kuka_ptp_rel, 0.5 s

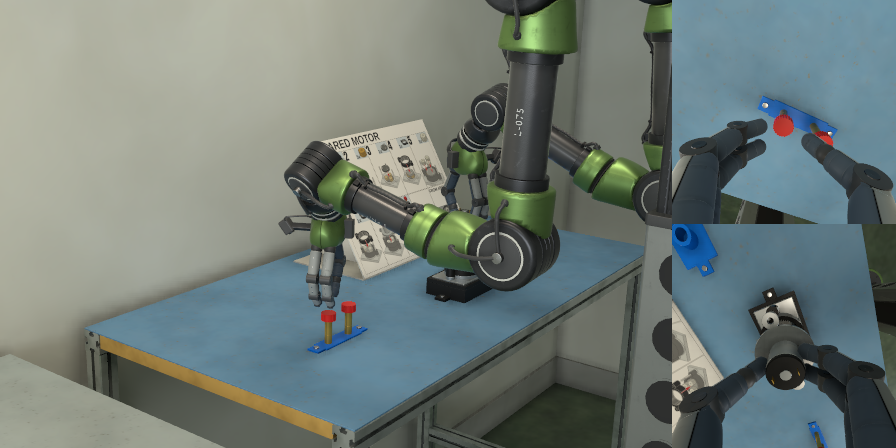R joints -8 -12 129 -14 -80 -159, 425 -200 153, -1 1 -100, -97 26 1, 28, tips 0 -23 145, 12 22 146, -12 22 147. L joints 6 -6 112 39 -93 113, 443 187 94, -1 0 -100, 36 -93 0, 34, tips 0 26 145, 12 -25 147, -12 -25 147. Torso joints 740. Base. Camera -541 1368 646, 61 -74 -27, -77 -64 1

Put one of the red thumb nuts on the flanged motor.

R: PTP_REL {A1 0.19, A2 -0.65, A3 -1.77, A4 -0.01, A5 2.39, A6 0.42}
R: GRIP(13.1)
L: PTP_REL {A1 0.01, A2 -0.34, A3 -2.91, A4 -0.06, A5 2.54, A6 -2.02}
L: GRIP(27.0)
L: SET_thumb({thumb_x 0.0, thumb_y -4.9, thumb_z -1.3})
L: SET_index({index_x 0.0, index_y 5.2, index_z -1.1})
L: SET_middle({middle_x 0.0, middle_y 4.2, middle_z -1.1})
